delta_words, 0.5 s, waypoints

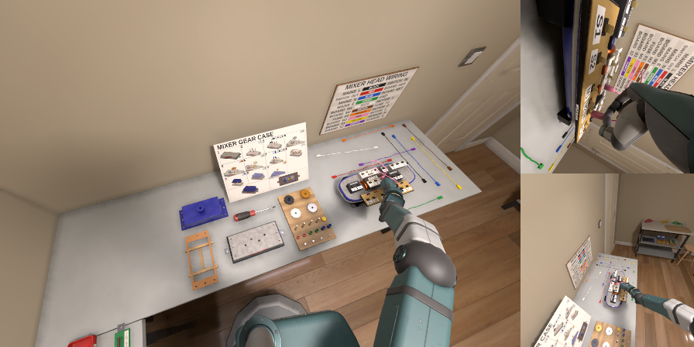R 613 806 440, 87 42 26, -30 4 95, 0, tips 17 42 106, 19 52 108, 7 46 62. Base. Head 82 58. Camera 931, 0 85 53, 100 0 0

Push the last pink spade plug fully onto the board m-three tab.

R right 2 down 25 near 3 tipnear 2 tipleft 1t506526478i506476478m500500500
